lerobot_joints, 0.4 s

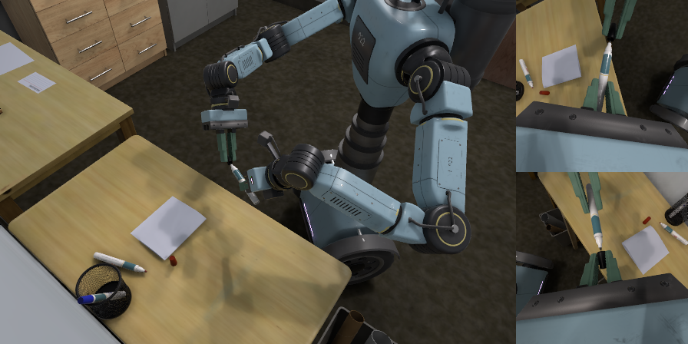R joints 65 -5 -61 63 77 -66 117, 495 199 124, 1 71 -71, 88 33 34, 14. L joints 20 61 -12 117 -103 71 -45, 456 301 126, 47 -44 -76, -88 -33 -35, 14. Torso joints 188. Camera 521 825 802, -11 -64 -76, -99 15 2
{"right_j1.pos": 65.3, "right_j2.pos": -5.4, "right_j3.pos": -60.6, "right_j4.pos": 63.3, "right_j5.pos": 76.9, "right_j6.pos": -65.5, "right_j7.pos": 117.0, "right_grip.pos": 13, "left_j1.pos": 19.8, "left_j2.pos": 60.6, "left_j3.pos": -12.3, "left_j4.pos": 116.7, "left_j5.pos": -103.0, "left_j6.pos": 70.9, "left_j7.pos": -45.0, "left_grip.pos": 13, "t1.pos": 188.4}

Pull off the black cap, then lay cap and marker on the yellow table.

{"right_j1.pos": 64.9, "right_j2.pos": -3.0, "right_j3.pos": -59.5, "right_j4.pos": 64.5, "right_j5.pos": 77.9, "right_j6.pos": -66.8, "right_j7.pos": 115.5, "right_grip.pos": 0, "left_j1.pos": 19.8, "left_j2.pos": 60.6, "left_j3.pos": -12.4, "left_j4.pos": 116.7, "left_j5.pos": -103.1, "left_j6.pos": 71.0, "left_j7.pos": -44.9, "left_grip.pos": 0, "t1.pos": 188.4}
